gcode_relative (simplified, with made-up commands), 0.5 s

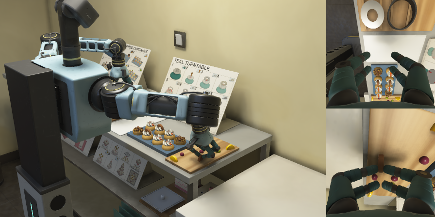R 445 -262 27, 27 6 -96, -21 98 0, 7, tips 19 -11 109, 19 12 109, -19 9 108, -19 -10 108. L 413 253 165, 0 0 -100, 100 0 0, 43, tips 19 30 131, 19 -30 131, -19 -30 131, -19 29 131. Base. Camera -552 -1180 774, 60 70 -37, 76 -65 -1

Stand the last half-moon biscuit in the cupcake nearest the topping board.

T1 G91 G1 X-22.9 Y97.1 Z23.7 A-0.1 B0.0 C40.9 S3.7
T1 M100 (index) 0.0 -1.0 -0.1
T2 G91 G1 X0.0 Y0.0 Z0.0 A0.0 B0.0 C0.0 S43.4
